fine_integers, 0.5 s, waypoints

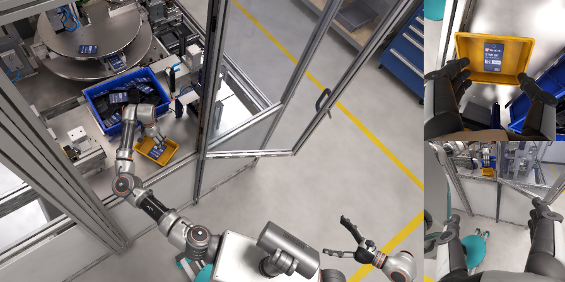R 259 -252 1273, 35 86 -37, 93 -35 7, 126, tips 0 -75 145, 23 74 147, 0 74 147, -23 74 147. L 518 638 1071, -3 -5 -100, 24 97 -6, 87, tips 0 53 145, 23 -51 147, 0 -51 147, -23 -51 147. Base. Camera -149 247 2465, 48 6 -88, 29 -95 9
25913,-25163,127285,-17802,-13012,-12697,12610,0,-7531,14509,2303,7362,14674,0,7362,14675,-2303,7362,14675,51792,63785,107128,-3783,-30919,877,8668,0,5302,14515,2303,-5134,14686,0,-5136,14653,-2303,-5141,14691,0,0,0

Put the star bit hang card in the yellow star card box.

25923,-25174,127276,-17802,-13010,-12695,12610,0,-7528,14510,2303,7360,14675,0,7360,14675,-2303,7360,14675,52357,64446,110037,-3782,-30875,834,8759,0,5377,14509,2303,-5193,14681,0,-5194,14647,-2303,-5200,14686,8,11,-1
